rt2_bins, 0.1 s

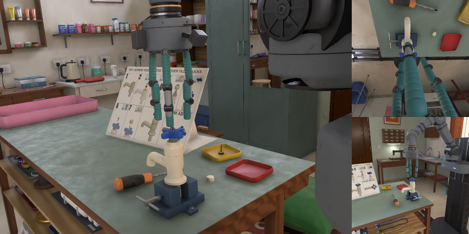R 537 18 207, 0 0 -100, 70 -72 0, 58. Base. Camera 24 435 365, 75 -62 -24, -65 -76 -6

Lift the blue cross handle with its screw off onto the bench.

0 128 128 122 128 128 128 140 128 128 128
